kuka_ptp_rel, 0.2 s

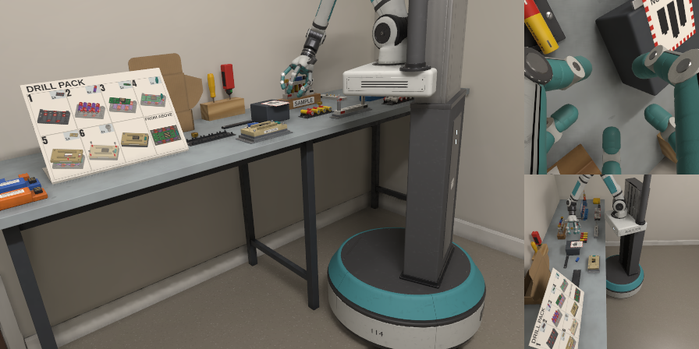R joints 23 21 126 50 48 -58, 491 -28 927, 19 54 -82, 98 -12 15, 63, tips 0 -40 147, 39 -13 148, 23 32 147, -23 32 147, -38 -12 147. Torso joints 668. Base. Camera -376 1472 1183, 54 -77 -34, -83 -55 -8

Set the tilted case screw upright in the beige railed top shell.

GRIP(123.2)
SET_thumb({thumb_x 0.0, thumb_y -29.0, thumb_z 0.8})
SET_index({index_x 44.0, index_y -14.6, index_z -7.8})
SET_middle({middle_x 16.3, middle_y 22.8, middle_z 1.6})
SET_ring({ring_x -16.7, ring_y 23.1, ring_z 1.6})
SET_little({little_x -42.6, little_y -14.2, little_z -8.1})
